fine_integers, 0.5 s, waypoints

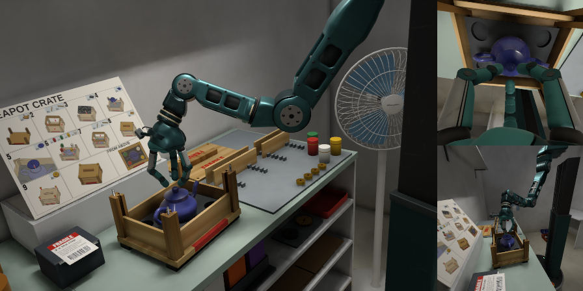R 368 401 164, 0 0 -100, -5 -100 0, 27, tips 0 -22 152, 19 11 152, -19 11 152. Base. Camera -505 752 619, 81 -46 -37, -53 -84 -11
36814,40112,16449,-31370,803,-5,2741,0,-2205,15230,1916,1106,15247,-1893,1093,15221,0,0,0

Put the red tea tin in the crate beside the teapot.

38540,38691,17704,-31442,834,71,4431,0,-3205,15230,2816,1606,15247,-2793,1593,15221,-9,0,-7
